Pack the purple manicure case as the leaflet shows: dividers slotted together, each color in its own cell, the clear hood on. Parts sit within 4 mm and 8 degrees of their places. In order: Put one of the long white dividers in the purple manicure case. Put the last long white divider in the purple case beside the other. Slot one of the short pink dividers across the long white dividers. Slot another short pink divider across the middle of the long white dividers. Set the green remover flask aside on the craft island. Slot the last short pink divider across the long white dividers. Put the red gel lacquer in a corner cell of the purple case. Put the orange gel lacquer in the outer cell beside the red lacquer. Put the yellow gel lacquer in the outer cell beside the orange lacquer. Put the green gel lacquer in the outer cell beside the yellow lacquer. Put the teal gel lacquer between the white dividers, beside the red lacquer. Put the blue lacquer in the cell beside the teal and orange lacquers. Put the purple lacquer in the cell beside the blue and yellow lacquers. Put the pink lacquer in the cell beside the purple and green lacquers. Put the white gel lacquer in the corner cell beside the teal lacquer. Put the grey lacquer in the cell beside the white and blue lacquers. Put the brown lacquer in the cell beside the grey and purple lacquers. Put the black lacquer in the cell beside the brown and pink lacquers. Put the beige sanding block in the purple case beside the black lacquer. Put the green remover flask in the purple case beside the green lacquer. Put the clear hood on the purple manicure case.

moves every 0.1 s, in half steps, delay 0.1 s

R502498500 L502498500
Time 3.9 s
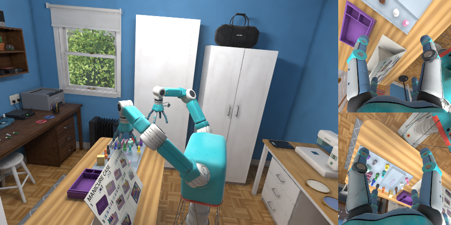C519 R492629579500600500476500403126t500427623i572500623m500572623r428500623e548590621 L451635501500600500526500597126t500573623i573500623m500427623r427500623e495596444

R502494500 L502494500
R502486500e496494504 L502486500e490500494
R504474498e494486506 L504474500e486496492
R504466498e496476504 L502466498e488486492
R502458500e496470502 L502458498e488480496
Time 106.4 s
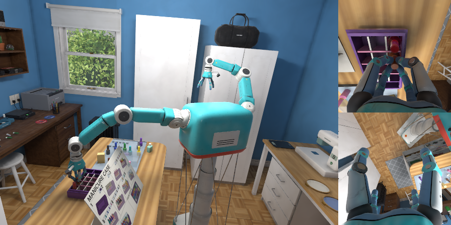C519 R586574650500600500407500462126t500427623i572500623m500572623r428500623e653542636 L391685476499600500425499434012t500512624i512500624m500487623r487500623e448592499

L500490500t500504499i503500499m500497499r497500499
L500480500t500507499i507500499m500493499r493500499
L504466504500502500500i506500500m500494500r494500500
L510450512500508500500
L525450529500514498500
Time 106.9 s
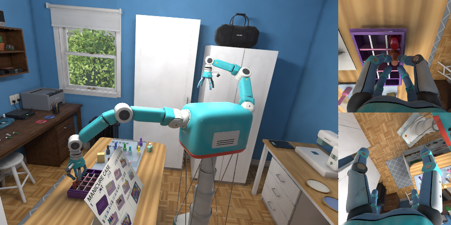C519 R586574650500600500407500462126t500427623i572500623m500572623r428500623e653542636 L391680477499600500424499435026t500520623i519500623m500480623r480500623e450585498

L541458551500522498500
L551470569500528500500
L556480579500532500500
L556490581500536500500
L556496581500536498500
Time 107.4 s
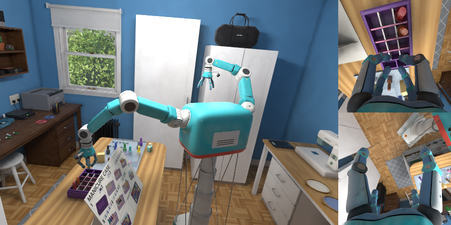C519 R586574650500600500407500462126t500427623i572500623m500572623r428500623e653542636 L402672491499600500412499453028t500521623i520500623m500479623r479500623e458571492

L556498577500536498500e518480492
L554498575500536498500
L552498573502536500500
L552498571500534500500
L552498571500536498500
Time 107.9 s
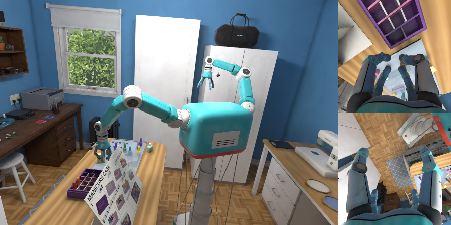C519 R586574650500600500407500462126t500427623i572500623m500572623r428500623e653542636 L417671513499600500401499485028t500521623i520500623m500479623r479500623e462564491

L550500571500536498500
L550500571500536500500
L550500571500536500500
L552498571500536498500
L552498573500534498500
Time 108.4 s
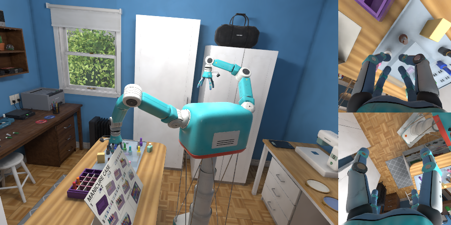C519 R586574650500600500407500462126t500427623i572500623m500572623r428500623e653542635 L432671534500600500403500523028t500521623i520500623m500479623r479500623e460564494

L552498573500534500500
L552498575500536500500
L554500579500536500500
L556500581500534500500
L558502581500534498500
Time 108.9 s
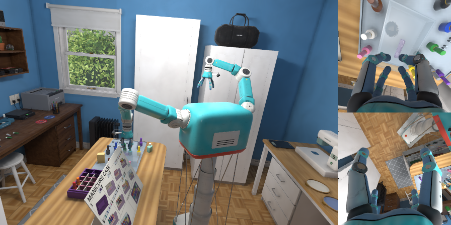C519 R586574650500600500407500462126t500427623i572500623m500572623r428500623e653542636 L445671553500600500414500551028t500521623i520500623m500479623r479500623e455571498

L556504579500532498500
L552510571500528500500
L543516561502522500500e473558551
L531518543502516500500
L516518522500508500500
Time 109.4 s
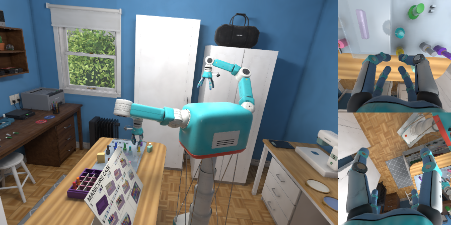C519 R586574650500600500407500462126t500427623i572500623m500572623r428500623e653542635 L460674575500600500432500574028t500521623i520500623m500479623r479500623e445590511

L508514506
hold
L500500498
L500498498
hold
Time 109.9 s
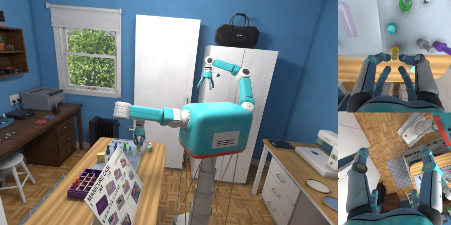C519 R586574650500600500407500462126t500427623i572500623m500572623r428500623e653542635 L462677576500600500434500575028t500521623i520500623m500479623r479500623e444592513

hold
L502506498
L502514498
L500526500
L500534500
L502528498500502500500
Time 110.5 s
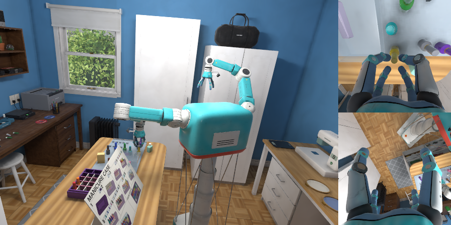C519 R586574650500600500407500462126t500427623i572500623m500572623r428500623e653542635 L462682576500600500434500575028t500521623i520500623m500479623r479500623e444594514

L502518498
hold
L500500498
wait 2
Lt500496500i495500500m500504500r505500500
hold
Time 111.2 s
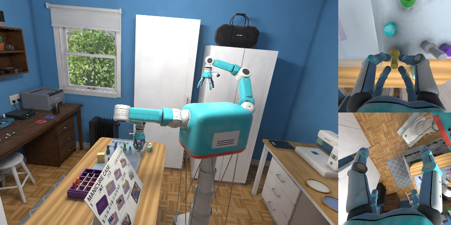C519 R586574650500600500407500462126t500427623i572500623m500572623r428500623e653542635 L462685576500600500434500575028t500521623i520500623m500479623r479500623e443597515

Li495500500m500505501r505500500
Lt500496501i494500500m500505500r506500500
Li494500500m500505500r505500500
Lt500496501i494500500m500506500r506500500
Lt500494500i499500500m500505500r501500500
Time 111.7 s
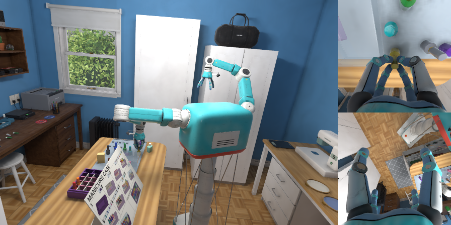C519 R586574650500600500407500462126t500427623i572500623m500572623r428500623e653542635 L462685576500600500434500575015t500515624i513500624m500486623r486500624e443597515

Li499500499m500501500r501500499
Lt500495497i490500495m500507496r509500495
Lt500492494i483500491m500514491r516500491
Lt500489492i480500488m500519488r520500489
Li481500489m500517490r518500490
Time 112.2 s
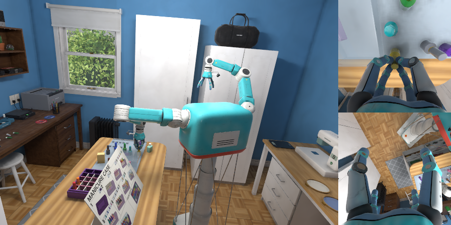C519 R586574650500600500407500462126t500427623i572500623m500572623r428500623e653542635 L462685576500600500434500575011t500512623i512500624m500488623r488500623e443597515

L500492500t500489494
L500480500i482500490
L500460496
L496438492
L488426482
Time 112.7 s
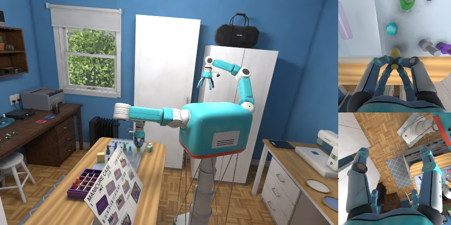C519 R586574650500600500407500462126t500427623i572500623m500572623r428500623e653542635 L461680576500600500434500575010t500512623i512500623m500488623r488500623e444594514

L475422467
L463436449
L451458431
L442478421
L438490417
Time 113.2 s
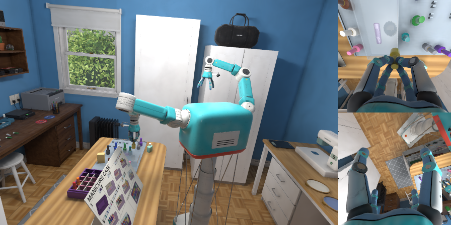C519 R586574650500600500407500462126t500427623i572500623m500572623r428500623e653542635 L452664563500600500434500576010t500512623i512500623m500488623r488500623e451576501

L436496415
L436498413
L436498415
L436496415500500500500
L436496413
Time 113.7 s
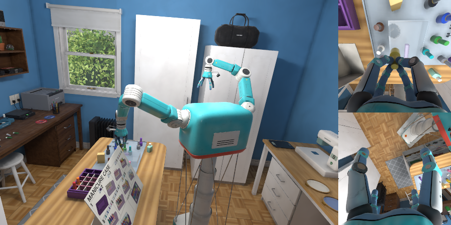C519 R586574650500600500407500462126t500427623i572500623m500572623r428500623e653542635 L434664540500600500434500575010t500512623i512500623m500488623r488500623e462564493

L438496415
L438498415
L436498415
L436496417
L438496417500500498500
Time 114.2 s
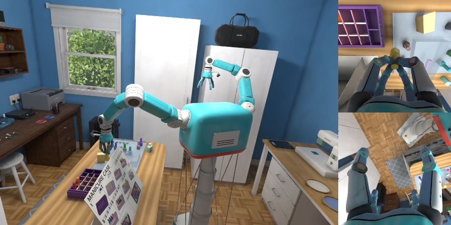C519 R586574650500600500407500462126t500427623i572500623m500572623r428500623e653542635 L416664517500600500434500575010t500512623i512500623m500488623r488500623e464562490

L438500415
L438502417
L440504421
L442508423
L451518433
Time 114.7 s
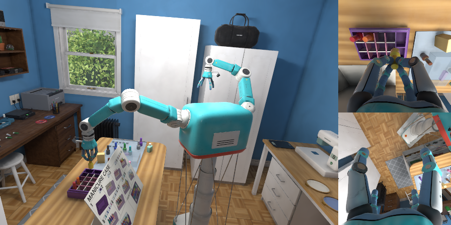C519 R586574650500600500407500462126t500427623i572500623m500572623r428500623e653542635 L399665495501600500434500575010t500512623i512500623m500488623r488500623e460569491

L461528447
L473530465
L488524482
L498514494
L500506498
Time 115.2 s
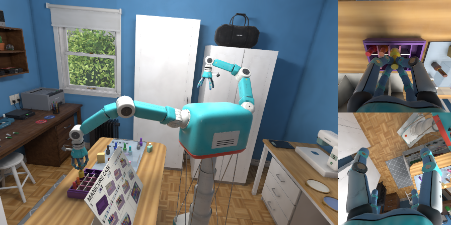C519 R586574650500600500407500462126t500427623i572500623m500572623r428500623e653542635 L391672485501600500434500575010t500512623i512500623m500488623r488500623e452580496

hold
hold
hold
L502496500
hold
hold
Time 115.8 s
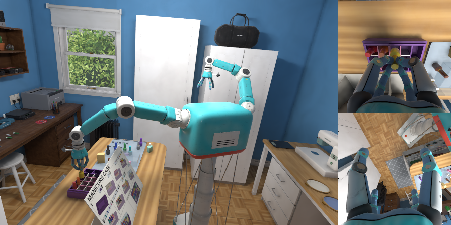C519 R586574650500600500407500462126t500427623i572500623m500572623r428500623e653542635 L391673485501600500434500575010t500512623i512500623m500488623r488500623e452581496

hold
L500504498498500502500
L500512498
L500520500
L500524498
L500532498i482499490m500517490r517499491
